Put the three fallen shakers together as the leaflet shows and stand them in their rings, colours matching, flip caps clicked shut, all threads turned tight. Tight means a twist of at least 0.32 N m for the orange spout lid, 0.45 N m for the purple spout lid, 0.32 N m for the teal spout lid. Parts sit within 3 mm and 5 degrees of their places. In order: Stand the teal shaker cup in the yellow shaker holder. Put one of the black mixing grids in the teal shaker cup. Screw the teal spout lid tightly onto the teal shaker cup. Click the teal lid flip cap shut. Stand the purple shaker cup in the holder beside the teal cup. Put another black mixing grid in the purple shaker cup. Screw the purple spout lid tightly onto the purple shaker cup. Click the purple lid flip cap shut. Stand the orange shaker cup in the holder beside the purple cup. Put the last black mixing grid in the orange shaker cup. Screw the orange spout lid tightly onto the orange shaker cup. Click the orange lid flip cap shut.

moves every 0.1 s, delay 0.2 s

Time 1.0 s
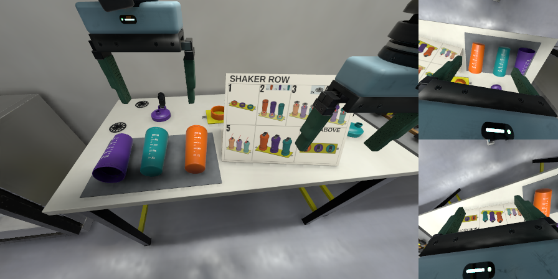C545 R555543289500600500400500499110e624509263 L477532307500600499400500499110e409497278

hold
R500498500e500503503 L500498500e500502502
R500493500e499507509 L500493499e501506507
R500487500e498506512 L500487499e502505510
R500481499e497501511 L500481500e503499508
R500476499501500500500e495497510 L500475500501500500500e505494506
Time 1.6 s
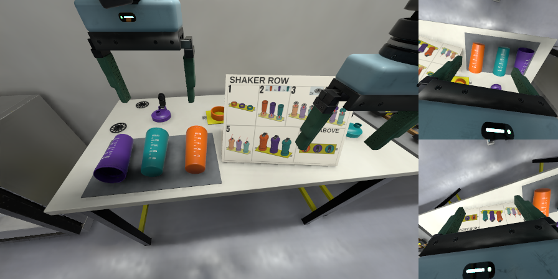C545 R555543290500600501400500499110e624512265 L477532308500600500400500499110e409500280

R500474499e494495509 L500474499e505492505
R500477499e495491506 L500477499e504488503
R500478500e496487504 L500477500e504485501
R500476500e496485502 L500475499e504483500
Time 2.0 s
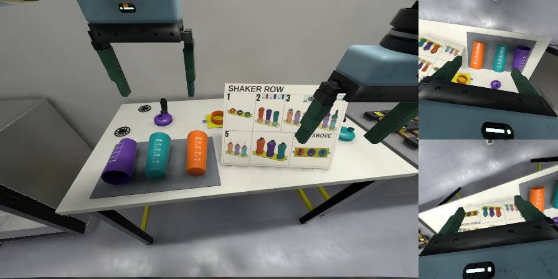C545 R555541292500600502400500499110e622520272 L477530310500600501400500499110e411507285

R500476499e496483501 L501476499e503482498
R500477499501500500500e497482498 L500478499501500500500e503481497
R500480500e498481496 L500480499e503483497
R499478499e498479495 L500478499e503482496
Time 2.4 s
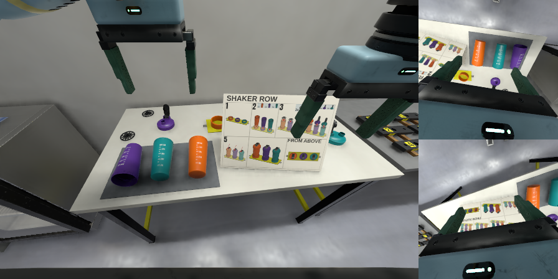C545 R555542296500600502400500499110e620525277 L477531314500600501400500499110e412511290

R499477499e497477494 L500476499e504480494
R500479500e498478492 L500478500e503480493
R501479500e498478491 L500479500e504480492
R500480500e498479491 L500481500e504482491
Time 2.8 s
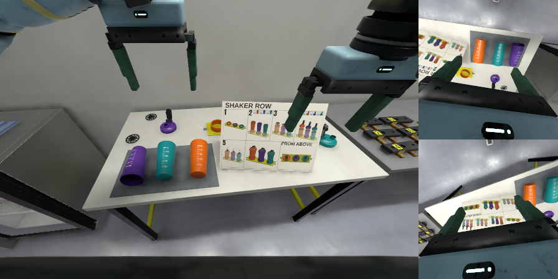C545 R555544302500600503400500499110e619527282 L477532320500600502400500499110e414514294

R500484500e497483491 L500485500e505485491
R500487501e497483489 L500487502e505485489
R500492503499500500500e497485487 L500492503499500500500e505486487
R500500503498500500500 L500502503498500500500
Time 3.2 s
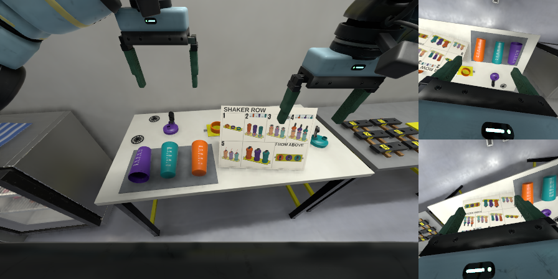C545 R555546311500600503400500499110e618529287 L477534329500600501400500499110e416516300

R500503502 L500505503
R500504501499500500500
hold
hold
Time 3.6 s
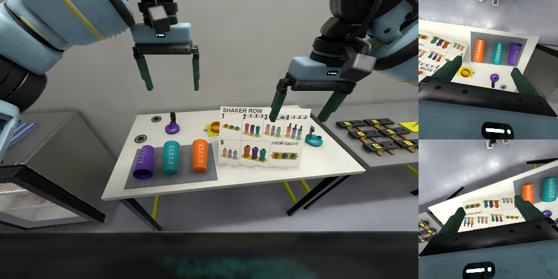C545 R555551318500600500400500499110e617530290 L477540337500600498400500499110e417518303

L500498498500500500500
B502498500
B508495501
B517490503
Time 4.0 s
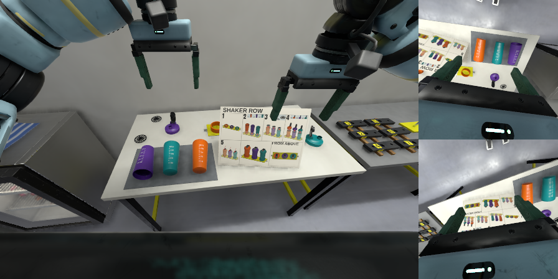C545 R555550318500600500400500499110e617530290 L477539336500600499400500499110e417518303

B525485505
B532481506
B538477506
B544473507
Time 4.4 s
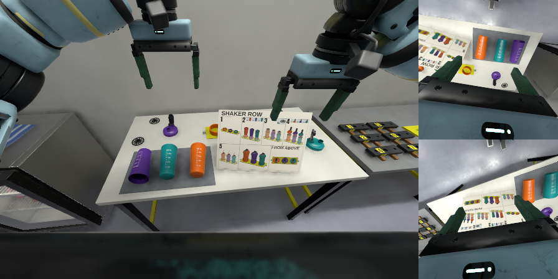C545 R555550318500600501400500499110e616530288 L477539336500600499400500499110e417518301

B549470509
B554468510
B556466510
B559464510
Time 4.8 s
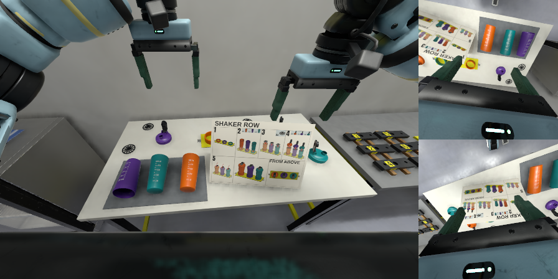C545 R555549318500600501400500499110e616530287 L477539336500600499400500499110e416518300

B559464510
B560464510
B558465510
B556466510
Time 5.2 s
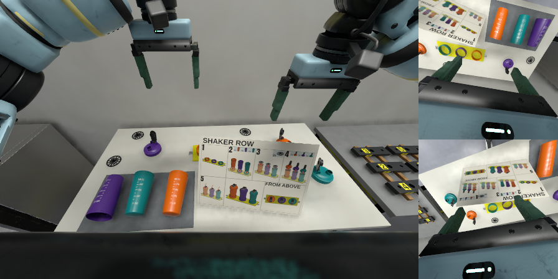C545 R555550318500600501400500499110e615529286 L477539336500600499400500499110e415518299

B553468509
B549471508
B544474507
B538477507
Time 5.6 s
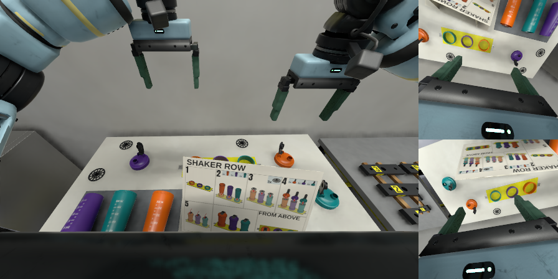C545 R555550318500600500400500499110e615529286 L477539336500600499400500499110e416518299

B531481506
B524485504
B516490503
R499499498 B509495502
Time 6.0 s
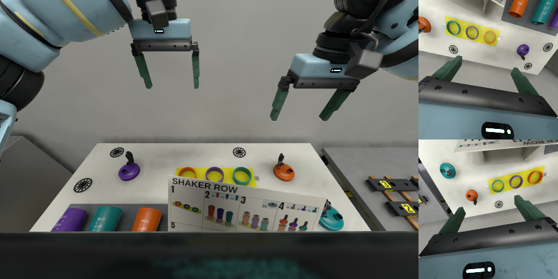C545 R555550318500600500400500499110e616529288 L477539336500600499400500499110e416518300

hold
hold
hold
hold
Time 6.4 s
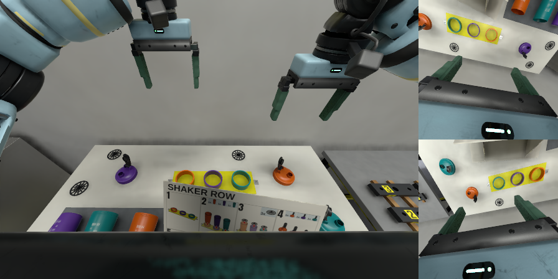C545 R555550318500600500400500499110e617529290 L477539336500600499400500499110e417518302

hold
hold
hold
hold
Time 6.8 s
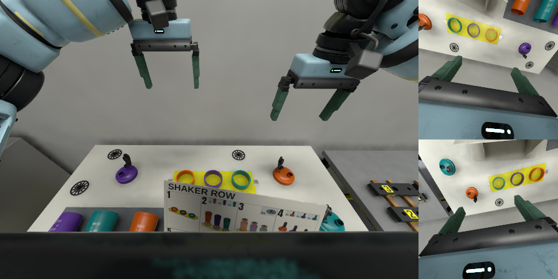C545 R555550318500600500400500499110e617529290 L477539336500600499400500499110e417518302

hold
hold
L493509495499491500496e487497495
L483520488498480500500e472493489
L472531480497468501500e459491481
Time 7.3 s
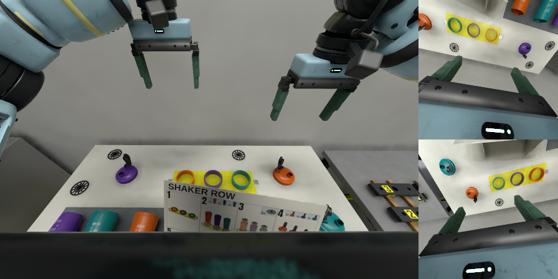C545 R555550318500600501400500499110e617529290 L477539336500600499400500499110e417518302

L465540474496459501500e454498478
L463544471496455502500e453508478
L462547471495453503500e456516479
L461548471494452504500e458519477
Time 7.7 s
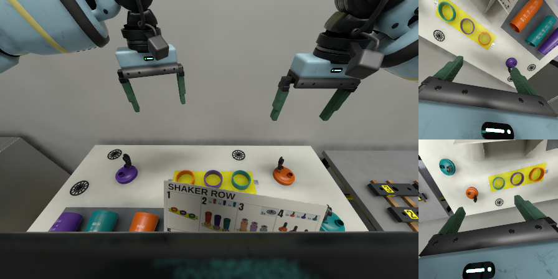C545 R555549318500600501400500499110e617529290 L466551328499600495410497456106e401515295

L461545471495452504500e461518474
L461546470495453505500e463520472
L461547470495453507500e465522471
L461546471495453508500e467526469
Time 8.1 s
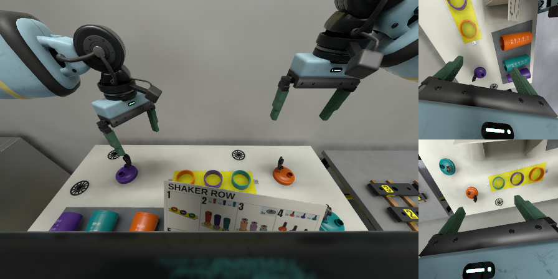C545 R555550318500600501400500499110e617529290 L450572315500599488461489409106e383523285

L461547471495454508500e471526468
L461547471495453509500
L461546471495453510500
L461546470495454511500
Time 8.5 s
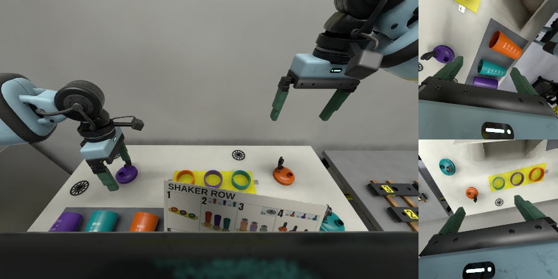C545 R555550318500600501400500499110e617530290 L433592302500598480530481406106e369533271

L461547470495455512500
L462545471495456513500
L464542473496458513500
L471534478497467511500
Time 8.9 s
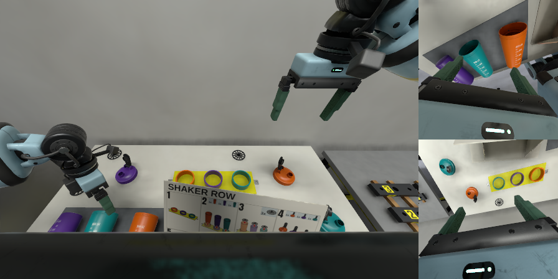C545 R555549318500600501400500499110e617529290 L416612289501596473585485450106e360543254

L480523485498477508500
L490512493499488504500
L497504498
hold
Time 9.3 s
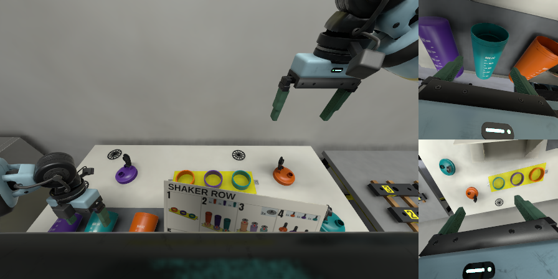C545 R555549318500600501400500499110e617529290 L404627279500595468600499498106e356548243

hold
L501512494
L501525488
L501535485
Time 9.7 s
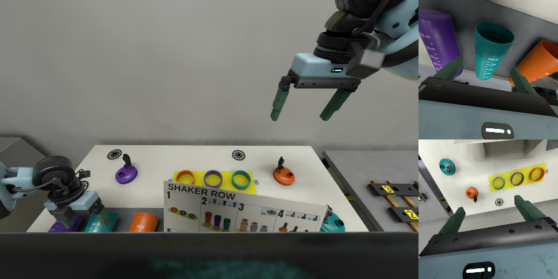C545 R555549318500600501400500499110e617529290 L403628278501595468600500502106e356548242

L501538485
L501532487
L500522492
L500511496
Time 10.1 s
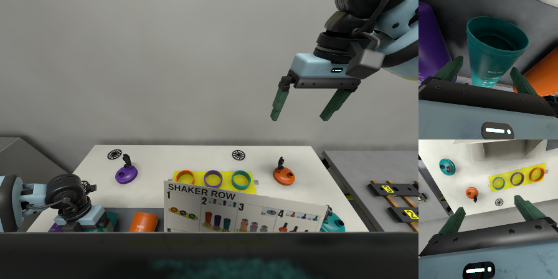C545 R555549318500600501400500499110e617529290 L404643272500595467600500501106e357551244

L500503499
hold
hold
L500500500500500500460
L500500500500500500460
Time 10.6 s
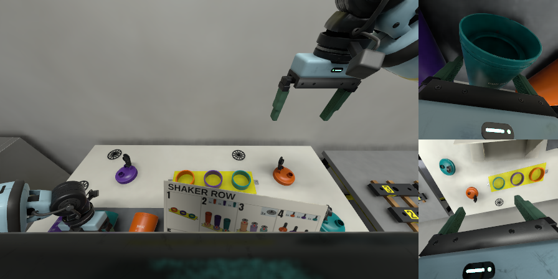C545 R555549318500600501400500499110e617529290 L404647271501595468600500501106e357552245

L500500500500500500460
L500500500500500500467
hold
hold
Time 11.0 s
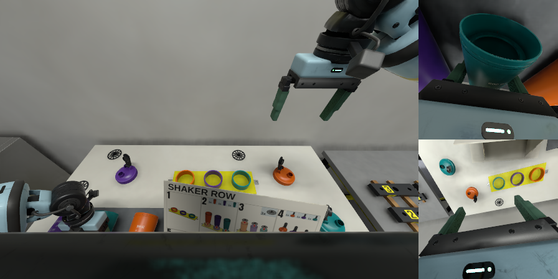C545 R555549318500600501400500499110e617529290 L404648271501595468600500501077e357552245

L500493500
L501480501
L509468508500503497500
L522461519499509492500
L535462531499514486500
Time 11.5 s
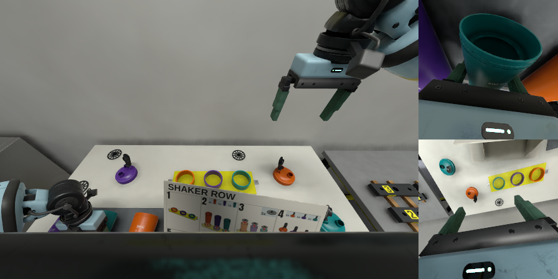C545 R555549318500600501400500499110e617529290 L404644271501595468600500501077e357551243

L544468540500517482500e511492539
L548474544501518480500
L549475545503519480500
L550475544504519479500
